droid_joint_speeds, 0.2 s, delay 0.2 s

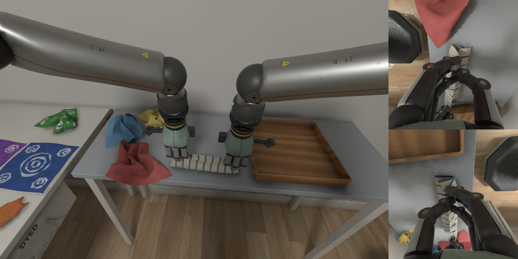R joints 118 19 -120 103 -63 15 -7, 545 -83 69, 12 1 -99, -99 1 -12, 0, tips 0 -5 145, 23 -6 143, 0 11 149, -23 -4 144. L joints 120 19 -123 101 -61 17 -10, 557 94 75, 12 0 -99, 99 -1 12, 0, tips 0 8 145, 23 6 143, 0 -8 150, -23 6 144. Torso joints 615. Base. Camera 139 8 550, 75 7 -66, 9 -100 0

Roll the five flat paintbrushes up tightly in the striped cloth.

[-0.13, -0.36, -0.18, -0.82, -0.20, 0.72, -0.53, 1.00, 0.000, 0.000, 0.000, 0.000, 0.000, 0.000, 0.000, 0.000, 0.000, 0.000, 0.000, 0.000, -0.18, -0.40, -0.23, -0.92, -0.20, 0.79, -0.58, 1.00, 0.000, 0.000, 0.000, 0.000, 0.000, 0.000, 0.000, 0.000, 0.000, 0.000, 0.000, 0.000, 0.000, 0.000, 0.000, 0.00]
